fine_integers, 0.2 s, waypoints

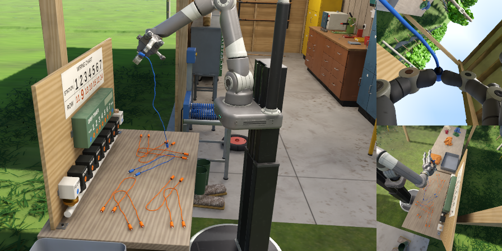R 530 65 662, 24 96 -12, -59 24 77, 6, tips 0 -16 159, 30 97 176, 0 13 161, -30 95 177. Base. Camera 589 1739 1005, -15 -91 -38, -99 15 3
52968,6518,66219,-4354,19410,15740,558,0,-1615,15855,3034,9745,17567,0,1273,16111,-3035,9472,17657,0,0,0

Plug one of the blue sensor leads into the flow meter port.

55848,11172,64309,-4283,19257,15716,0,0,644,14236,3034,9755,17570,0,-2153,13390,-3034,9514,17612,-8,0,1
